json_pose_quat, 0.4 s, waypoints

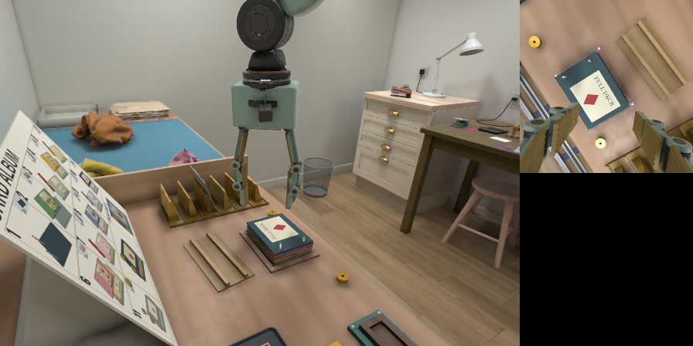R 623 -675 908, -5 0 -100, 77 -64 -4, 89. Base. Camera 927 -168 1218, -45 -80 -40, -88 48 3
{"arm": {"position": [0.623, -0.675, 0.908], "rotation": [0.010, -0.904, -0.426, 0.022], "gripper": 0.089}, "base": [0.000, 0.000, 0.000]}

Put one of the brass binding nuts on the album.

{"arm": {"position": [0.577, -0.725, 0.881], "rotation": [0.001, -0.755, -0.656, 0.006], "gripper": 0.036}}
